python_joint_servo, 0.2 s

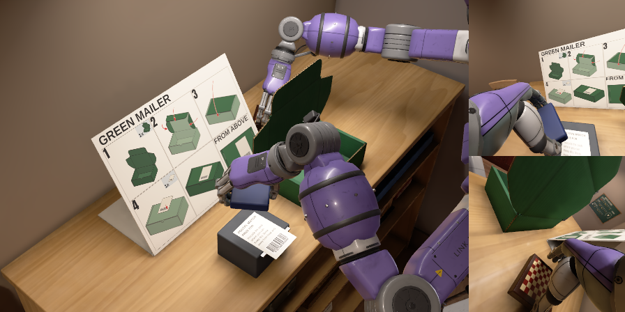R joints 85 35 -47 55 93 -81 -95, 607 -224 45, 21 3 -98, -13 99 0, 96, tips 15 -12 123, 21 106 124, 4 106 125, -13 107 122. L joints 71 60 -24 122 56 -91 56, 510 261 224, 4 -21 -98, -98 -22 0, 70, tips 15 -5 124, 21 -90 125, 4 -90 126, -13 -90 122. Torso joints 411. Base. Camera 280 1007 1035, 25 -69 -68, -94 -34 0
right.servo_j([1.489, 0.612, -0.823, 0.959, 1.626, -1.409, -1.653])
right.gripper.move(0.096)
right.move_thumb(0.015, -0.012, 0.123)
right.move_index(0.021, 0.106, 0.124)
right.move_middle(0.004, 0.106, 0.125)
right.move_ring(-0.013, 0.107, 0.122)
left.servo_j([1.244, 1.039, -0.424, 2.123, 0.985, -1.581, 0.986])
left.gripper.move(0.070)
left.move_thumb(0.015, -0.005, 0.124)
left.move_index(0.021, -0.090, 0.125)
left.move_middle(0.004, -0.090, 0.126)
left.move_ring(-0.013, -0.090, 0.122)
torso.move(0.411)
base.move(0.000, 0.000, 0.000)

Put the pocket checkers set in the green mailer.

right.servo_j([1.469, 0.592, -0.822, 0.916, 1.618, -1.387, -1.694])
left.servo_j([1.244, 1.039, -0.424, 2.123, 0.985, -1.582, 0.986])
left.gripper.move(0.055)
left.move_thumb(0.015, -0.030, 0.122)
left.move_index(0.021, -0.076, 0.125)
left.move_middle(0.004, -0.084, 0.125)
left.move_ring(-0.013, -0.085, 0.122)
